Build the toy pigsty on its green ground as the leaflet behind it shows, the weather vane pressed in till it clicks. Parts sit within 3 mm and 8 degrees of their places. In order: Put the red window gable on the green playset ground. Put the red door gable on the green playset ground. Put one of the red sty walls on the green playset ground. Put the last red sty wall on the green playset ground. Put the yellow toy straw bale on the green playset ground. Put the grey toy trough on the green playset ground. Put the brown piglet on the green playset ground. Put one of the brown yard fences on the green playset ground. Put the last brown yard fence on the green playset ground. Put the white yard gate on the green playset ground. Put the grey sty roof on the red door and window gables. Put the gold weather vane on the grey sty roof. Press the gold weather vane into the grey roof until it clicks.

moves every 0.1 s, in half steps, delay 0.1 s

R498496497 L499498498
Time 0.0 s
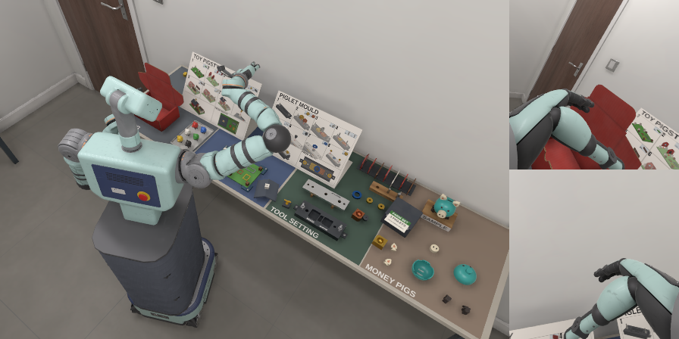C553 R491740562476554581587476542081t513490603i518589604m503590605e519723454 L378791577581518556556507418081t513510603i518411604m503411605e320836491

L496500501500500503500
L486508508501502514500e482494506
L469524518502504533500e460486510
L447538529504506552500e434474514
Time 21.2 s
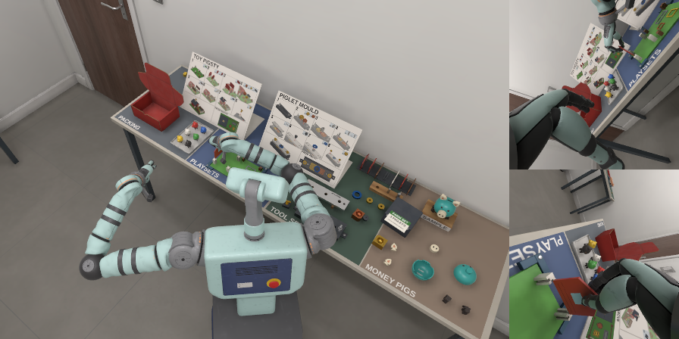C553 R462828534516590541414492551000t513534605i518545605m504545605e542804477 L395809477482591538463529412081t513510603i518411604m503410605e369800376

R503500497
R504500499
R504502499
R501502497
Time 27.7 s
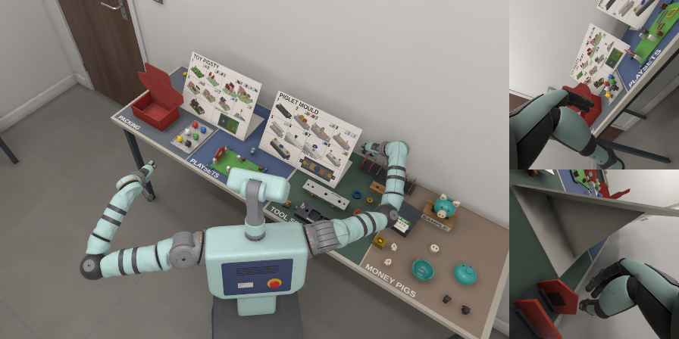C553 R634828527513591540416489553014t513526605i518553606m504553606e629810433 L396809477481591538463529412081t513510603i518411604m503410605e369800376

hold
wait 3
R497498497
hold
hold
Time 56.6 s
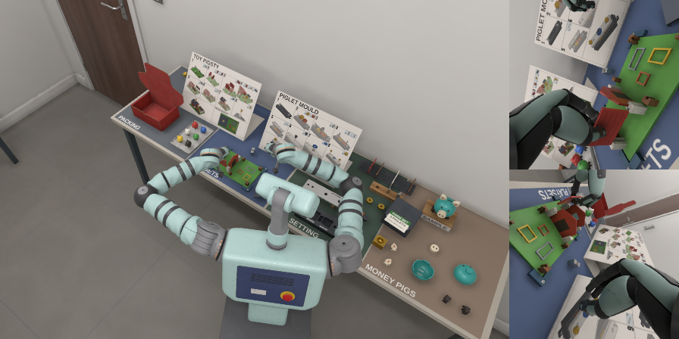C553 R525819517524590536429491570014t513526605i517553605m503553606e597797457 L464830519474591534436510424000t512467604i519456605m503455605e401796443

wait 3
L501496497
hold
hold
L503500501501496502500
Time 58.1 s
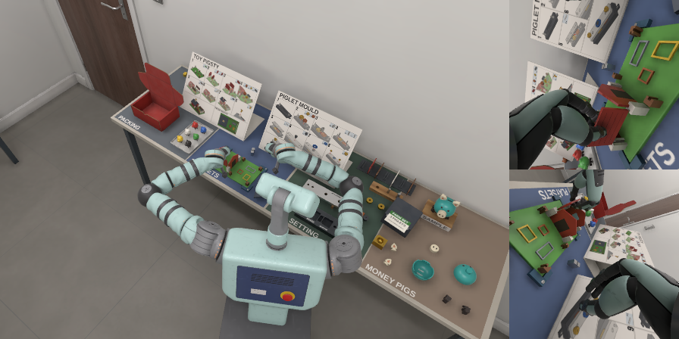C553 R525819517524590536429491570014t513526605i517553605m503553606e597797457 L465832521469589534441510420000t513467604i519456605m503456605e404798446

L502502499
L501502497
L501502497
hold
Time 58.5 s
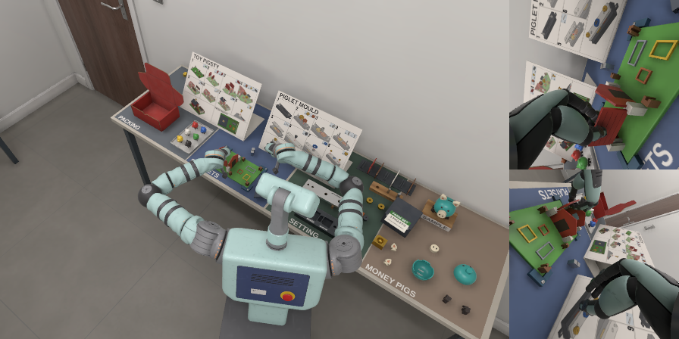C553 R525819517524590536429491570014t513526605i517553605m503553606e597797457 L465833521469589534441510420000t513467604i519456605m503456605e404799446

hold
hold
L501508497
L501520497
L501524497
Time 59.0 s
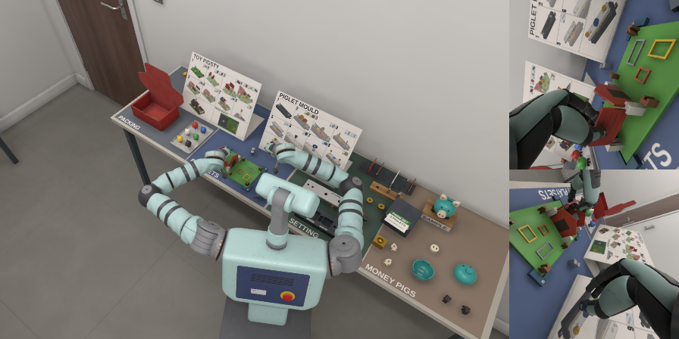C553 R525819517524590536429491570014t513526605i517553605m503553606e597797457 L465835521469589534441510420000t513467604i519456605m503456605e404800446

L503520498t501487495i498508496m501505497
L503512498t500496499i499503499m500502499
Lt500501500i500499500m500499500
L501496497t500501500i501499500m500499500
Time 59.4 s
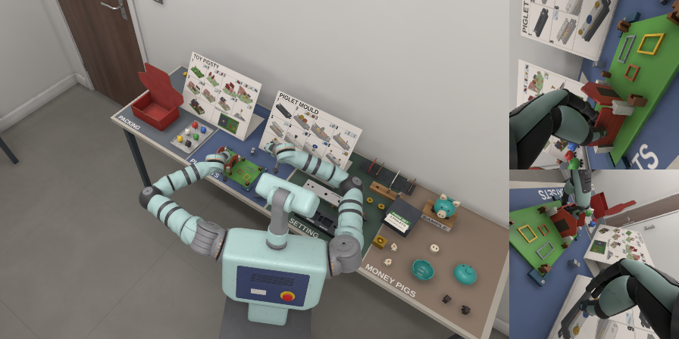C553 R525819517524590536429491570014t513526605i517553605m503553606e597797457 L465839521469589534441510420000t513468604i518456605m503455605e404802446

Lt500501500i501498500m500498500
Lt500502500i501498500m500497500
Lt500505500i500494500m500493500
Li499495500
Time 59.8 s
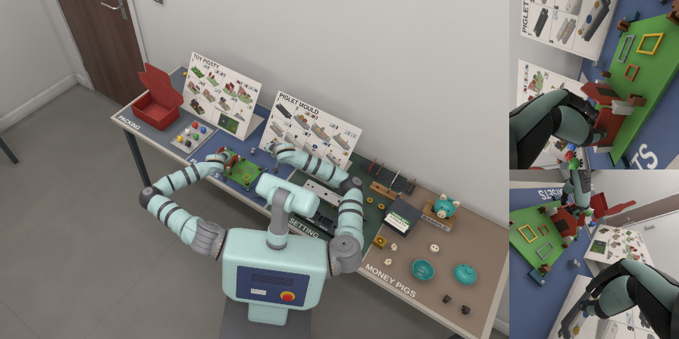C553 R525819517524590536429491570014t513526605i517553605m503553606e597797457 L465839521469589534441510420005t513471605i520453605m503453606e404802445

Lt500502500
Li499498501m500499500
hold
Li499499500
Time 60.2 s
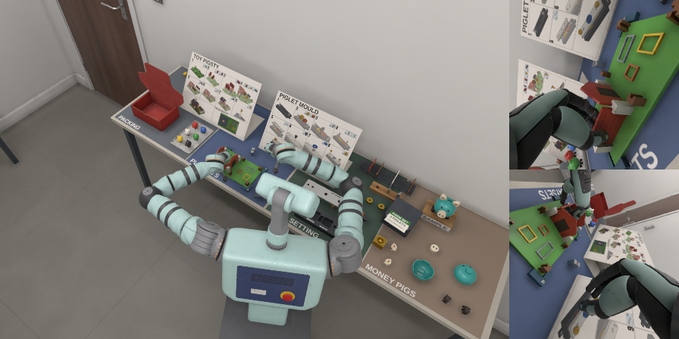C553 R525819517524590536429491570014t513526605i517553605m503553606e597797457 L465839521469589534441510420013t513473605i518448606m503448606e404802445

hold
hold
R516498480 L501474497
R534500460500498500500 L499448498
R553500441500496500500 L490422495502502496500
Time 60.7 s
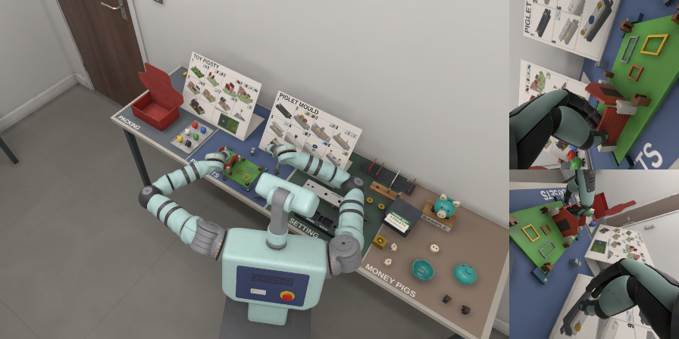C553 R528820513524590536429491570014t513526605i517553605m503553606e602798456 L465834521469589534441510420013t513473605i518448605m503448606e404800446

R566502428498496501500 L475404490502502492500
R577504426498496501500 L466398479501502487500
R583504429500496500500 L466400469502502485500
R592506436500496500500 L482404452501502487500
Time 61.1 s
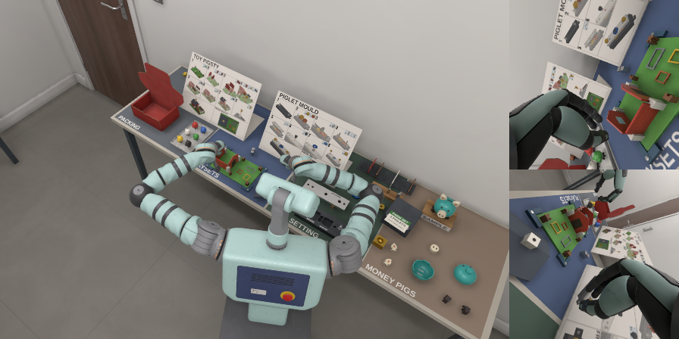C553 R544821498522590537427490567014t513526605i517553605m503553606e621799446 L458814517478591536440517421013t513473605i518448605m503448606e397785437

R597506444497496499500 L501406441501504487500
R602506455497494499500 L512408436501504487500
R605508465498494501500 L516410431500502486500
R608508473498496501500 L519412429500502486500
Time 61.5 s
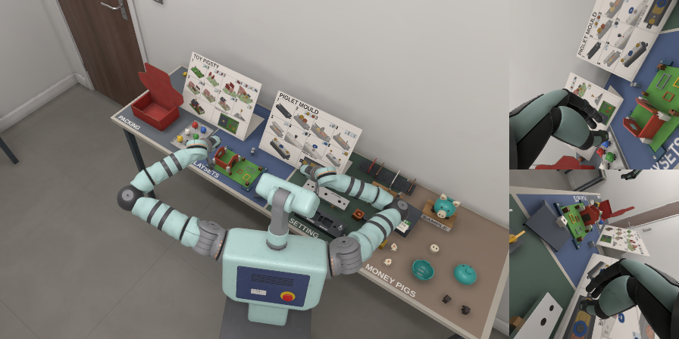C553 R566823489520591538424490564014t513526605i517553605m503553606e641798427 L460794504487592538441524423013t513473605i518448605m503448606e394771425

R609506482500496500500 L521414428500504486500
R609506493500496500500 L524418429501504487500
R609508500499496498500 L530420427501504487500
R607508506499496498500 L536426426500502486500
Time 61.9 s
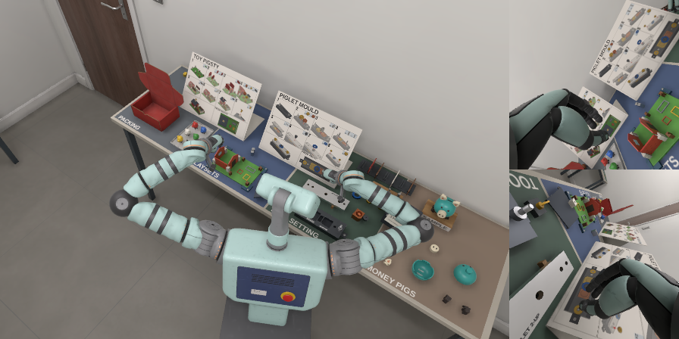C553 R590825487518591538422490561014t513526605i517553605m503553606e652791405 L467776488498592540441531425013t513473605i518448605m503448606e394762414

R606508511500496500500 L542434424500502486500
R603508518500496500500 L548450423500504486500
R601506526500496500500 L550468429501504487500
R599506537500494500500 L536496449501502490500
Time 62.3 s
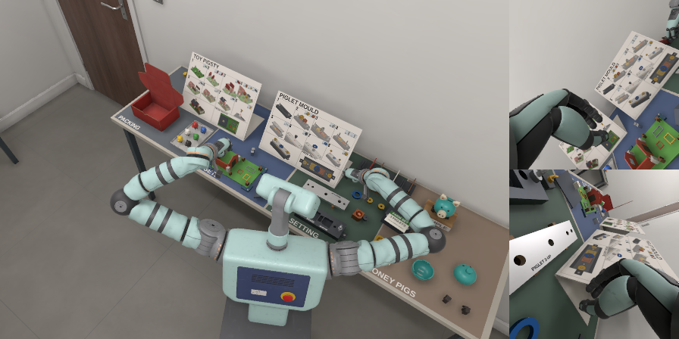C553 R613827492516591538420489559014t513526605i517553605m503553606e654787396 L478765472508591541443538427013t513473605i518448605m503448606e395764420

R595506549502494499500 L521518473
R581504562502496499500 L509516487499502498500
R570504574501496497500 L501504494
R561504582501496497500
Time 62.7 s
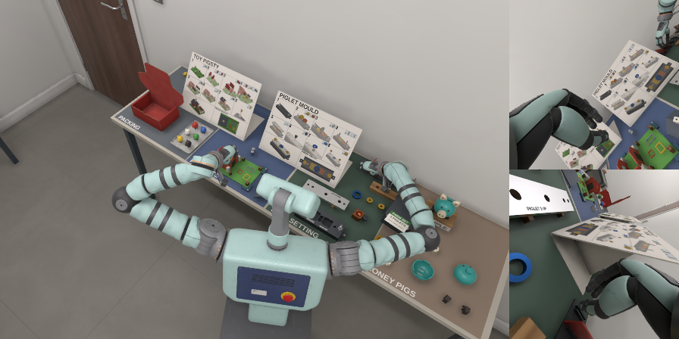C553 R632829506514591539418489556014t513526605i517553605m503553606e652796405 L481768469510591541444539427013t513473605i518448605m503448606e395764419

R554506582502496499500
R539512565501496497500
R522518543
R507514519501498497500
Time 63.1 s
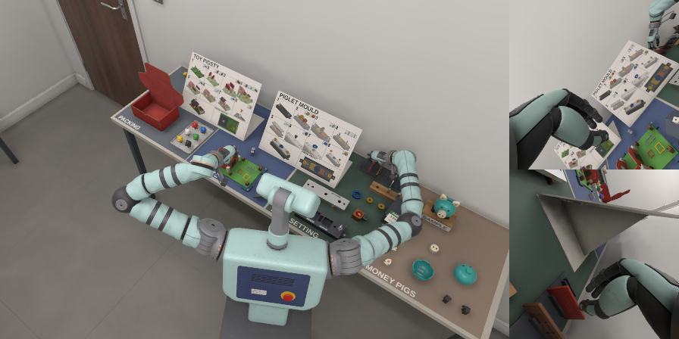C553 R641833521513591539416488554014t513526605i517553605m503553606e644802421 L481768469510591541444539427013t513473605i518448605m503448606e395764419

R500508504
hold
hold
hold
